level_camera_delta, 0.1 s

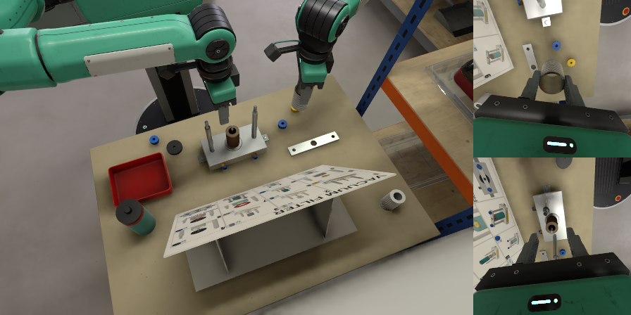R -55 549 406, -1 100 -1, -34 0 94, 52. L 148 575 474, 0 100 0, 0 0 100, 43. Base. Camera 745, -3 89 45, 100 3 0

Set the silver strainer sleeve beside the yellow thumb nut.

R521527503500500499500 L522529508500500499490 B500500500
